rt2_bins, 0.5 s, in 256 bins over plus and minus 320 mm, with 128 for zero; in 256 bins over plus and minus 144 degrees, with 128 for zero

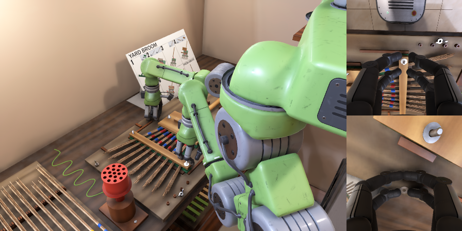R 657 -123 15, 1 0 -100, -47 89 0, 0, tips 18 -7 130, 18 5 130, -18 13 131, -18 -14 131. L 334 38 98, 0 0 -100, 0 100 0, 11, tips 19 15 146, 18 -12 146, -18 -13 147, -18 13 147. Base. Camera -34 554 748, 52 -61 -60, -77 -64 -2

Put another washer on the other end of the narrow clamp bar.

0 128 128 134 128 128 128 254 128 128 128 128 128 128 128 128 128 128 128 128 127 131 128 128 128 134 236 128 126 128 128 127 129 128 127 129 128 129 129 128 128 128
